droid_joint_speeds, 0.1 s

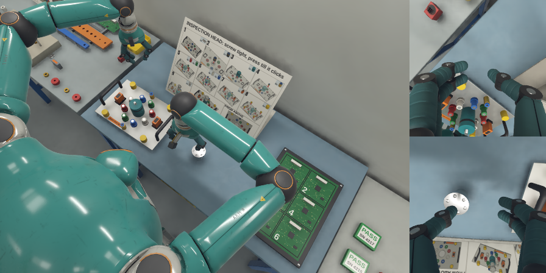R joints 82 36 -66 112 83 -95 -8, 362 -23 94, 1 1 -100, -15 99 1, 63, tips 0 -41 145, 12 40 146, -12 40 146. L joints 83 69 -76 80 -84 83 -17, 527 353 104, 1 0 -100, 70 -71 1, 30, tips 0 24 145, 12 -23 146, -12 -23 146. Torso joints 486. Base. Camera 99 -273 897, 36 24 -90, 60 -80 2

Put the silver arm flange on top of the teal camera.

[-0.17, 0.22, -0.03, 0.00, -0.10, 0.10, -0.26, 0.50, 0.000, 0.000, 0.000, 0.000, 0.000, 0.000, 0.000, 0.000, 0.000, 0.00, 0.00, 0.00, -0.01, 0.00, 0.00, -0.01, 0.76, 0.000, 0.000, 0.000, 0.000, 0.000, 0.000, 0.000, 0.000, 0.000, 0.000, 0.000, 0.000, 0.00]
